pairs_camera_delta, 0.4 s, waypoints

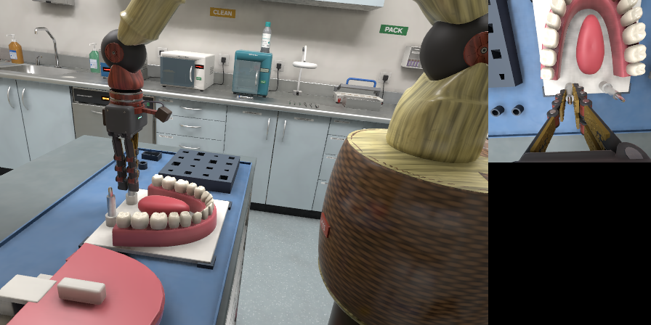R -258 41 702, -9 92 38, -11 37 -92, 13. Base. Camera 404, 10 -92 -38

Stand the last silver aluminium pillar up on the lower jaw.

position x=+0 y=+1 z=+1 rotation rx=+0.1 ry=-0.1 rz=+0.2 grip=+15 | base forward=+0 left=+0 turn_left=+0.0
